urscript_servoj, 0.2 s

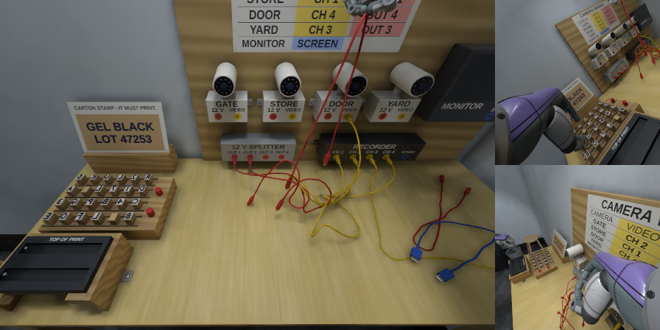R joints 133 28 -57 39 103 -108 -3, 571 -182 464, -44 28 -85, 75 64 -17, 0, tips 18 38 107, 19 51 109, 6 45 62, -10 43 56. L joints -25 57 67 113 107 -55 -37, 381 460 222, 35 -14 -93, -86 35 -38, 17, tips 15 -24 124, 16 -69 125, 6 -43 74, -10 -40 66. Torso joints 410. Base. Head 0 43. Camera 177 0 516, 74 0 -68, 0 -100 0
servoj([2.3283, 0.4870, -0.9882, 0.6784, 1.8056, -1.8912, -0.0470]) # right
rq_move(255) # right
set_thumb([0.018, 0.038, 0.107]) # right
set_index([0.019, 0.051, 0.109]) # right
set_middle([0.006, 0.045, 0.062]) # right
set_ring([-0.010, 0.043, 0.056]) # right
servoj([-0.4337, 0.9880, 1.1699, 1.9672, 1.8758, -0.9645, -0.6492]) # left
rq_move(209) # left
set_thumb([0.015, -0.024, 0.124]) # left
set_index([0.016, -0.069, 0.125]) # left
set_middle([0.006, -0.043, 0.074]) # left
set_ring([-0.010, -0.040, 0.066]) # left
set_torso([0.410])
set_base([0.000, 0.000, 0.0000])
set_head([-0.0013, 0.7424])

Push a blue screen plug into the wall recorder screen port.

servoj([2.3289, 0.4867, -0.9883, 0.6772, 1.8055, -1.8916, -0.0474]) # right
set_thumb([0.020, 0.053, 0.098]) # right
set_index([0.023, 0.037, 0.098]) # right
set_middle([0.006, 0.045, 0.063]) # right
rq_move(210) # left
set_thumb([0.015, -0.025, 0.124]) # left
set_index([0.015, -0.069, 0.125]) # left
set_ring([-0.010, -0.040, 0.067]) # left
